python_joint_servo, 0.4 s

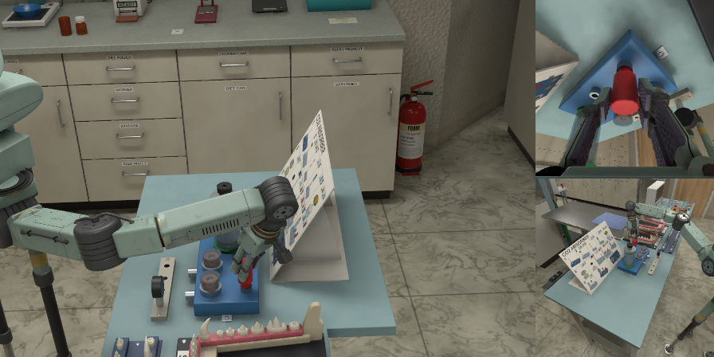R joints 17 104 -89 59 -56 110 63, 752 177 114, -41 11 -90, -25 -97 0, 35. Torso joints 612. Base. Camera 1444 -910 1090, -43 75 -50, 87 49 -3
arm.servo_j([0.295, 1.817, -1.554, 1.030, -0.969, 1.927, 1.107])
arm.gripper.move(0.035)
torso.move(0.612)
base.move(0.000, 0.000, 0.000)

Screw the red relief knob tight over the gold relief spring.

arm.servo_j([0.301, 1.803, -1.560, 1.045, -0.976, 1.910, 1.107])
arm.gripper.move(0.030)
